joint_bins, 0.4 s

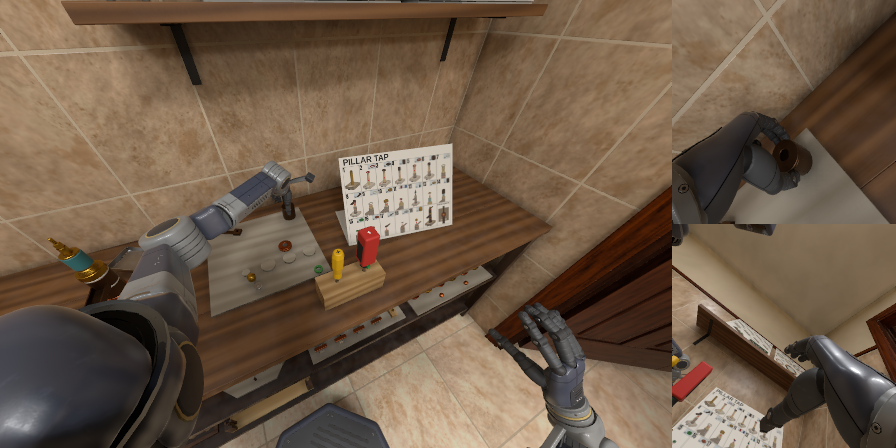R joints 84 -6 -34 87 127 -103 -97, 377 -236 175, 70 71 7, -12 2 99, 96, tips 15 -12 123, 21 106 124, 4 106 125, -13 107 122, -28 104 102. L joints 40 73 -79 47 44 -59 47, 689 410 60, 0 0 -100, -84 -54 0, 45, tips 15 -16 125, 24 -76 126, 6 -76 126, -10 -40 67, -21 -39 60. Torso joints 549. Base. Head 18 44. Camera 112 26 614, 68 22 -70, 31 -95 0

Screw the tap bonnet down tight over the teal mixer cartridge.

128 128 128 128 128 128 128 255 128 128 128 128 128 128 128 128 128 128 128 128 128 128 128 128 128 128 128 128 128 129 71 130 112 124 127 135 126 128 134 126 128 128 125 128 128 125 128 128 128 128 128 128
